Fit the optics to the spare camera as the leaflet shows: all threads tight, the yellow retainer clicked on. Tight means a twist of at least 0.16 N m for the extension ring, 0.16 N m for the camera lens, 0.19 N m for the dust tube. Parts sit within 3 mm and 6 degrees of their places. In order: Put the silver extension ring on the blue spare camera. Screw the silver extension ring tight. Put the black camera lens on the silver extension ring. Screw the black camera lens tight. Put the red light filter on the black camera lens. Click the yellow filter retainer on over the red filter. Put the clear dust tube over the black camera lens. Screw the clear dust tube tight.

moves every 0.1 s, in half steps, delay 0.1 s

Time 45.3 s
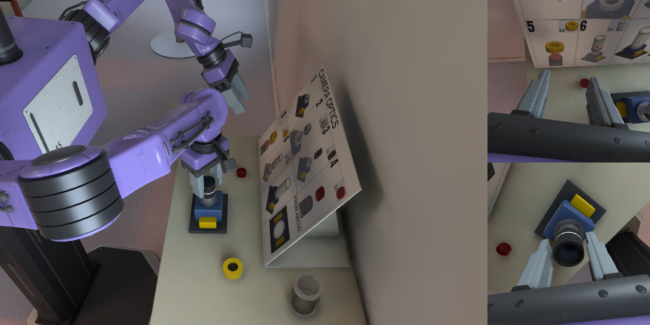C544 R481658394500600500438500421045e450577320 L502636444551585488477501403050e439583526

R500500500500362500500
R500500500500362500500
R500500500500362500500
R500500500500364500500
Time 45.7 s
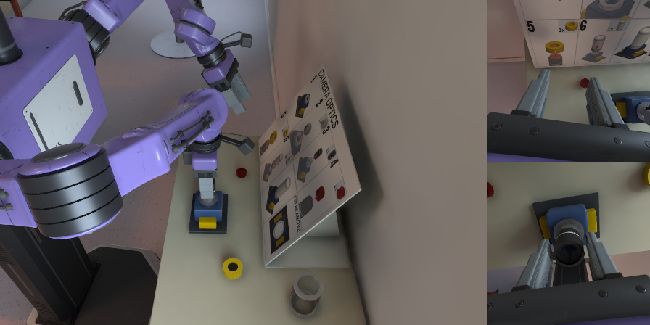C544 R481658394500600500513500401045e450576321 L502636444551585488477501403050e439583526

R500500500500364500500
R500500500500364500500
R500500500500362500500
R500500500500362500500
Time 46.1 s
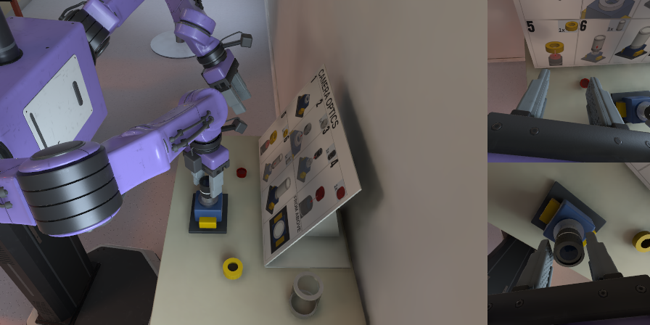C544 R481658394500600500579500439045e450576321 L502636444551585488477501403050e439583526

R500500500500362500500
R500500500500364500500
R500498500500364500500
R500498500500364500500
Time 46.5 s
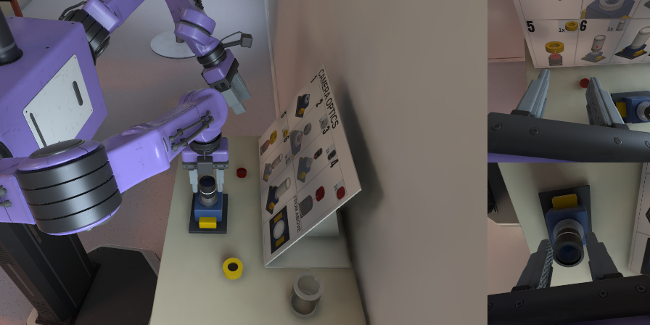C544 R481658394500600500599500514045e450575321 L502636444551585488477501403050e439583526

R499500498500362500500
R499500498500362500500
R499500498500364500500
R500500500500364500500e499492506
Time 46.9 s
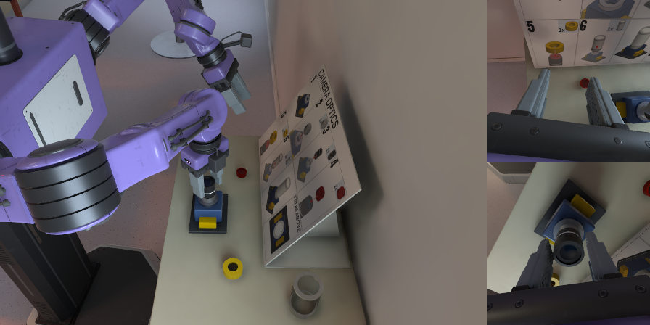C544 R481658394500600500560500580045e450575321 L501636444551585488477501403050e439583526

R500500500498364501500
R498500501498362501500
R498500501500370500500
R500500500500406500500
